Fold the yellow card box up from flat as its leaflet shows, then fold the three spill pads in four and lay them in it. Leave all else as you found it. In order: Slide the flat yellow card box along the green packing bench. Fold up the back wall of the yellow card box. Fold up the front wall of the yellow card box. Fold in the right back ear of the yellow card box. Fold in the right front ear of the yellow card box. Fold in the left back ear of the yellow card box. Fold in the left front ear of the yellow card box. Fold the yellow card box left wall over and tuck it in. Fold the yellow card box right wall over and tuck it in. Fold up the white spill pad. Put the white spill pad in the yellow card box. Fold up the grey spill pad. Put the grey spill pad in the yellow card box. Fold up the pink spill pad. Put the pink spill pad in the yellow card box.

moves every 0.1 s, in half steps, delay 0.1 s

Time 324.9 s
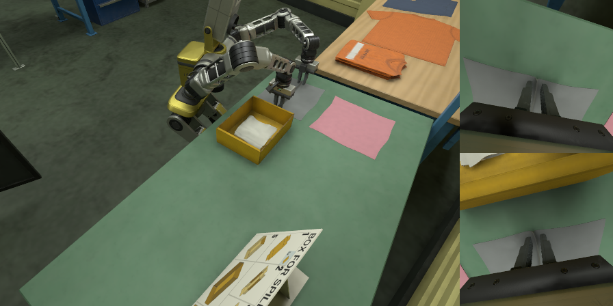C550 R559700493500600500418500558017e513612450 L596700544501600500582499442018e573646612

hold
R501506498500500500497
hold
R500506500500500500497 L500506500501500503496
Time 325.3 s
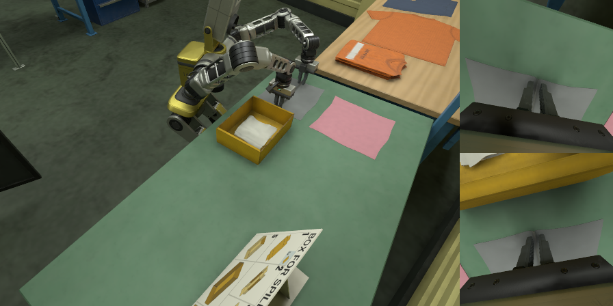C550 R559700493500600500418500558012e513612450 L596700544501600500582499442014e573646613

hold
hold
hold
R501506498500498500497 L502506501500500500497
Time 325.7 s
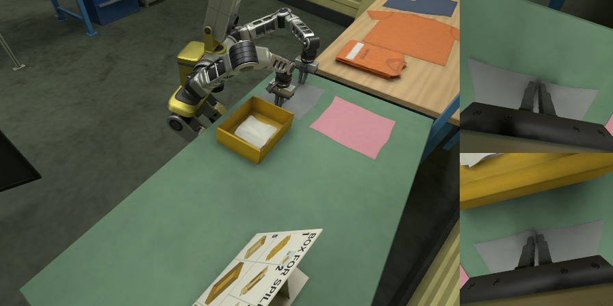C550 R559700493500600500418500558008e513612450 L596700544500600500582500442010e573646612

hold
R500506500499500502505 L500506500500500500504
hold
R500506500500500500495 L499506502499500502495
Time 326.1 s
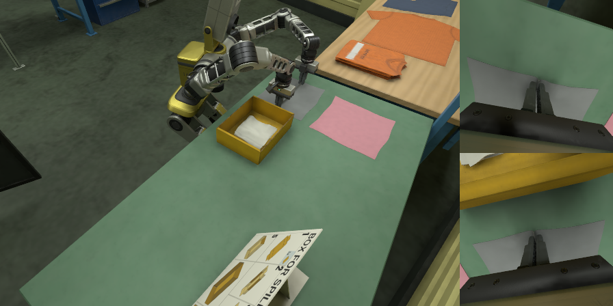C550 R559700493500600500418500558005e513612450 L596700544501600500582500442007e573646612

hold
hold
R499506497
hold
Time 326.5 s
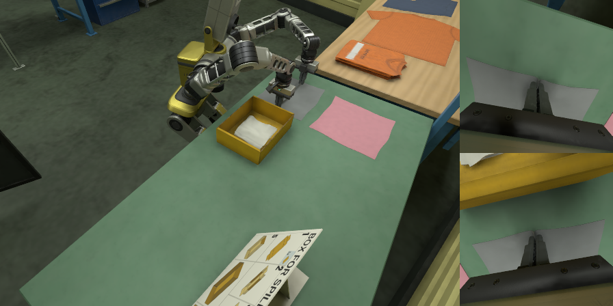C550 R559700493500600500418500558002e513612450 L596700544500600500582500442002e573646612

hold
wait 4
R501496498 L499496502
R503484497 L497484503
R505468498 L499468502
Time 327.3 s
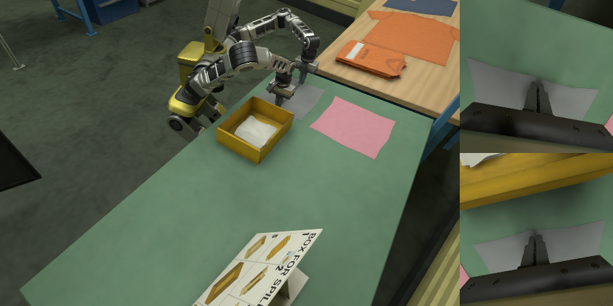C550 R559700493500600500418500558002e512612449 L596700544500600500582500442002e573646613

R504458499 L502456501
R509450499500498500500 L504448501500498500500
R514442496500496500500 L508444503500496500500
R523438495500494500500 L511438504500494500500
